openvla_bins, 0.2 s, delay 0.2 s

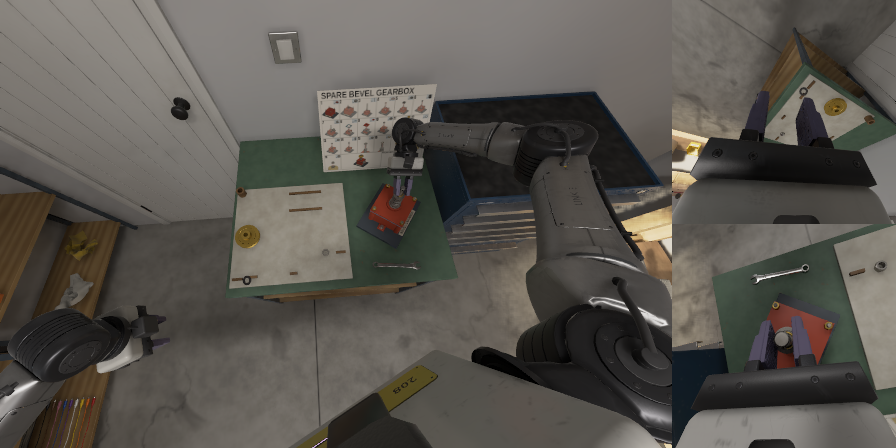R 208 -104 708, -2 94 33, -100 -2 0, 21. L -385 233 478, 0 37 93, -44 -83 34, 36. Base. Head -28 68. Camera 1628, 0 -37 -93

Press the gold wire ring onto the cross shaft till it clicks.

128 130 132 128 128 128 35 128 128 128 128 128 128 97 128 128 128 128 128
